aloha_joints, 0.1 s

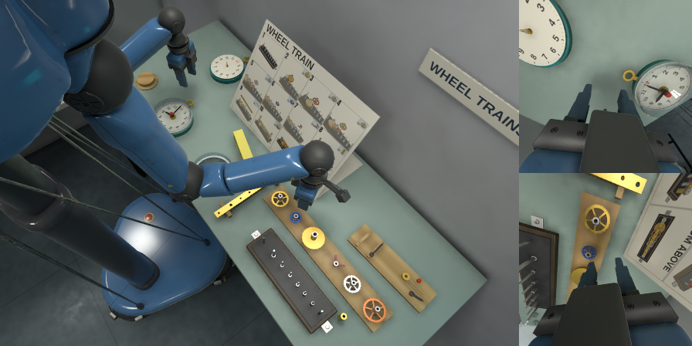R joints 52 5 108 0 -113 -153, 311 -508 83, 0 0 -100, 98 18 0, 36. L joints -22 10 101 0 -112 -55, 461 63 81, 0 -1 -100, -98 -22 0, 50. Torso joints 758. Base. Camera -71 -634 955, 38 28 -88, 58 -81 -1
[-0.386, 0.181, 1.770, 0.003, -1.949, -0.966, 0.53, 0.912, 0.084, 1.893, 0.002, -1.975, -2.662, 0.38, 0.758, 0.000, 0.000, 0.000]

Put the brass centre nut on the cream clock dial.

[-0.388, 0.181, 1.769, 0.002, -1.949, -0.965, 0.53, 0.913, 0.086, 1.890, 0.002, -1.975, -2.663, 0.38, 0.758, -0.014, -0.030, 0.024]
